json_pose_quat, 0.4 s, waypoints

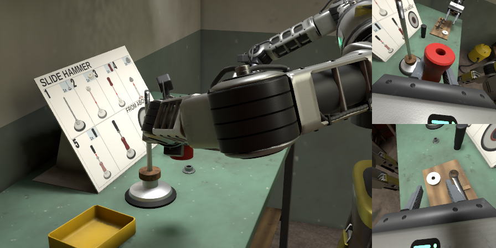R 346 -415 85, 17 74 -65, 98 -22 1, 58. L 403 65 181, 7 -88 -47, -100 -8 0, 39. Base. Camera 176 963 546, 22 -91 -34, -97 -24 -1
{"right": {"position": [0.346, -0.415, 0.085], "rotation": [0.260, -0.708, -0.568, -0.330], "gripper": 0.058}, "left": {"position": [0.403, 0.065, 0.181], "rotation": [0.348, 0.631, -0.583, 0.377], "gripper": 0.039}, "base": [0.000, 0.000, 0.000]}

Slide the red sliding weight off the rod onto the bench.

{"left": {"position": [0.366, 0.078, 0.085], "rotation": [0.382, 0.606, -0.560, 0.416], "gripper": 0.027}}
